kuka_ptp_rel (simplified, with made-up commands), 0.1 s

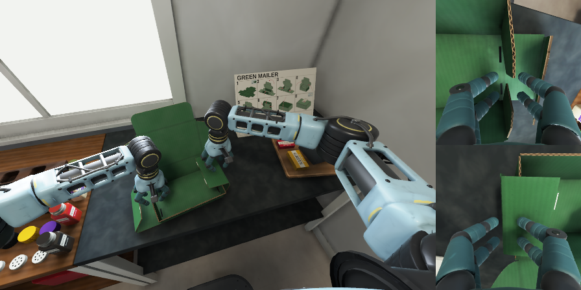R joints 76 33 -85 91 78 -87 -43, 497 -116 103, 0 2 -100, -18 98 2, 28, tips 19 -23 131, 19 21 130, -19 23 130, -19 -23 131. L joints 72 31 -91 96 71 -92 -14, 450 130 57, -3 17 -98, -16 97 17, 30, tips 18 23 131, 19 -23 131, -19 -23 131, -19 23 131. Torso joints 712. Base. Head -15 47. Camera 128 -20 612, 66 -18 -73, -26 -97 0

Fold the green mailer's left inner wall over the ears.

R: GRIP(30.6)
L: PTP_REL {A1 -0.08, A2 0.03, A3 -0.05, A4 -0.07, A5 -0.07, A6 0.11, A7 -0.06}
L: GRIP(30.0)
